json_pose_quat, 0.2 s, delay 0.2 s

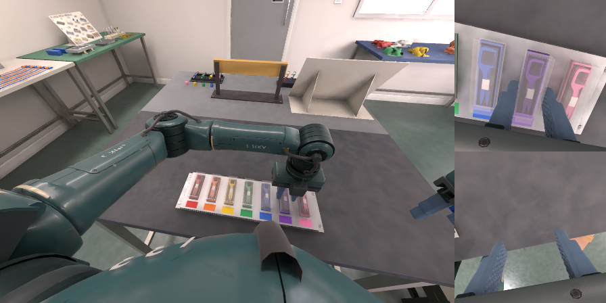R 337 -370 140, 0 0 -100, 6 -100 0, 60. L 376 -95 42, 2 0 -100, 5 -100 0, 30. Base. Head 13 46. Camera 108 18 468, 68 16 -72, 22 -97 0
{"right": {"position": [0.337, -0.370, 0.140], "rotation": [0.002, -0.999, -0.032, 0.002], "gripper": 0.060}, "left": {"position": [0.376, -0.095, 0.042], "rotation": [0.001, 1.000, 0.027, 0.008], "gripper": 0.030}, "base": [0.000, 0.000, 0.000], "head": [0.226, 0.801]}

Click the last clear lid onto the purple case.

{"left": {"position": [0.377, -0.095, 0.028], "gripper": 0.021}}
